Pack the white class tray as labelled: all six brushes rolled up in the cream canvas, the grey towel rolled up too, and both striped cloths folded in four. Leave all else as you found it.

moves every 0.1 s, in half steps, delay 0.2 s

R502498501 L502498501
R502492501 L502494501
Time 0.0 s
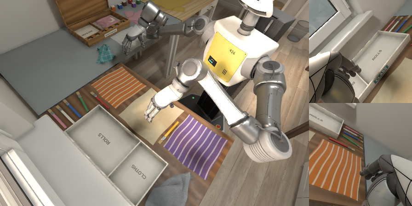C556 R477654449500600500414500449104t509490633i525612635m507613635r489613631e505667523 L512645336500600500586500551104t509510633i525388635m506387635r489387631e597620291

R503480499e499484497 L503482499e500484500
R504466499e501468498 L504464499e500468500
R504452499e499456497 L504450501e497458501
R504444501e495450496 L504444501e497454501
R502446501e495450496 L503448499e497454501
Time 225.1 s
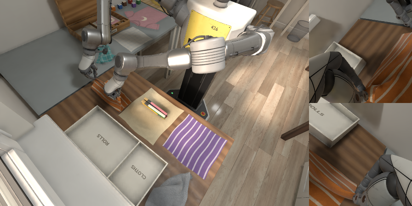C556 R420676409514598517440522423000t518545634i518558635m507548568r488547560e451560481 L458673374519597511584478549000t518456633i518441634m507452568r489454560e545579348

R520516511509502492500t501518493e495514488 L518528510508496488500t502483493
R514512509508502494500t501518493e495512490 L516526509506496489500t502483493
R508506507t501518493e497508491 L512516508502496492500t502483493
Rt501518492 L509506505501498496500t502483493
Rt501518492 Lt502483493
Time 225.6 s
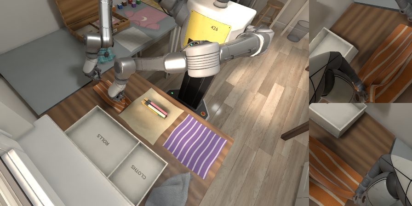C556 R423680411520595524440532427000t518545633i518558635m507548568r488547560e450563480 L462681377529594518580466550000t518456633i518441634m507452568r489454560e543584349

R504496499t501518492 Lt502483493
Rt501518493 Lt502483493
Rt501518493 Lt502483493
Rt501518493 Lt502483493
Rt501518493 Lt502483493
Rt501518493 Lt502483493
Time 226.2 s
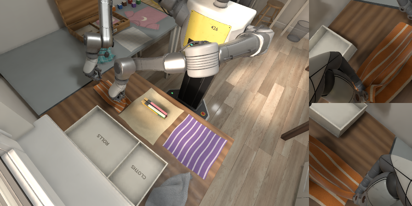C556 R424680411520595525440532427000t518545633i518558635m507548568r488547560e450563480 L462681377529594518579466550000t518456633i518441634m507452568r489454560e543584349

R504496501t501518492 L503496499t502483493
Rt501518492e503508499 Lt502483493e499506502
Rt501518492e504512501 Lt502483493e501510503
Rt501518493e505516504 Lt502483493e502514501
Rt501518493e506520506 Lt502483493e504514501
Rt501518493e508524509 L504496501t502483493e504518501
Rt501518493e507526511 Lt502483493e504520501
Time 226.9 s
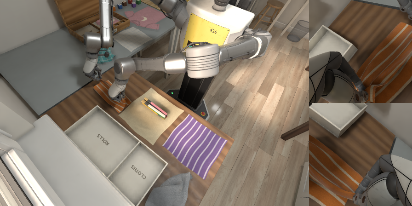C556 R424680411520595524440532427000t518545633i518558635m507548568r488547560e452566482 L462681377529594518579466550000t518456633i518441634m507452568r489454560e544585349

Rt501518493e505526510 Lt502483493e504520501
Rt501518493e506524508 Lt502483493e504520501
Rt501518492e505522504 L502500501t502483493e501518503
R502498501t501518492e504518501 Lt502483493e501516503
Rt501518492e501514498 Lt502483493
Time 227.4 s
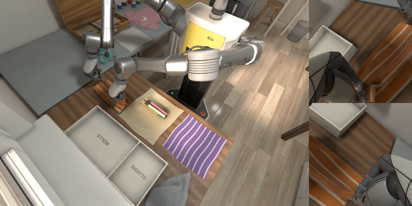C556 R424680411520595524440532427000t518545633i518558635m507548568r488547560e454572487 L462681377529594518579466550000t518456633i518441634m507452568r489454560e545589349

R504498501t501518493 Lt502483493
Rt501518493 Lt502483493
Rt501518493 Lt502483493
Rt501518493 Lt502483493
Rt501518493 Lt502483493
Rt501518492 L504500499t502483493
R509504505503500499500t501518492 L510504503503498497500t502483493
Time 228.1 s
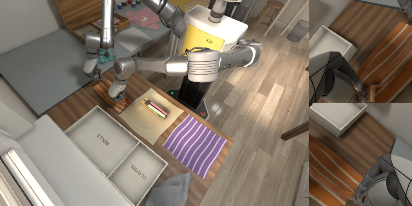C556 R424680412520595524440532427000t518545633i518558635m507548568r488547560e454573487 L462681377529594518579466550000t518456633i518441634m507452568r489454560e546590349

R516510509506500496500t501518492 L515510507504494493500t502483493
R518512510506500496500t501518493 L515514507504494493500t502483493
R516512509506500496500t501518493 L513514506504494495500t502483493
R512512508t501518493 L511512506503496497500t502483493
R511512506503500499500t501518493 L510512503t502483493
